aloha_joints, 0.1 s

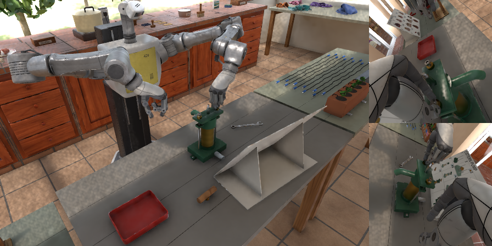R joints 100 82 -79 114 118 -56 -7, 594 -226 265, -1 0 -100, 51 86 0, 12, tips 15 31 135, 17 71 136, 7 47 80, -11 43 71. L joints 101 52 -80 95 119 -55 -18, 659 37 221, -1 2 -100, -21 98 2, 0, tips 17 -38 134, 18 -63 135, 7 -47 75, -11 -43 66. Torso joints 596. Base. Camera 1269 -652 765, -63 53 -57, 65 76 -3
[1.763, 0.908, -1.397, 1.653, 2.083, -0.966, -0.320, 0.00, 0.017, -0.038, 0.134, 0.018, -0.063, 0.135, 0.007, -0.047, 0.075, -0.011, -0.043, 0.066, 1.754, 1.429, -1.376, 1.994, 2.056, -0.982, -0.120, 0.11, 0.015, 0.031, 0.135, 0.017, 0.071, 0.136, 0.007, 0.047, 0.080, -0.011, 0.043, 0.071, 0.596, 0.000, 0.000, 0.000]

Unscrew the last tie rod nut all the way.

[1.938, 0.964, -1.680, 1.864, 1.764, -0.706, 0.369, 0.00, 0.018, -0.051, 0.130, 0.019, -0.051, 0.130, 0.007, -0.047, 0.072, -0.011, -0.044, 0.063, 1.754, 1.429, -1.376, 1.994, 2.055, -0.982, -0.120, 0.11, 0.015, 0.031, 0.135, 0.016, 0.070, 0.136, 0.007, 0.047, 0.079, -0.011, 0.044, 0.071, 0.596, 0.000, 0.000, 0.000]
